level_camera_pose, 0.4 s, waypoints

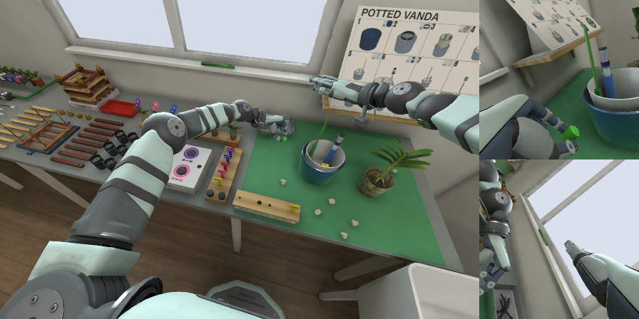R 260 359 502, -26 89 38, -50 -46 73, 25, tips 46 87 63, 23 122 80, 4 127 89, -15 121 82. L 161 512 515, 46 84 -29, -73 18 -66, 5, tips 13 -26 104, 13 -49 105, 5 -38 53, -8 -36 47. Base. Head 15 51. Camera 1445, 0 78 62, 100 0 0
R565590375474589538450454573025t500500500i500500500m500500500r500500500 L540628379546584471427518434005t500500500i500500500m500500500r500500500 B500500500 E500500

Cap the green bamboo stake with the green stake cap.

R565590375474589538449454573025m500503496 L542616378574558467449518416000t500492498i501508498
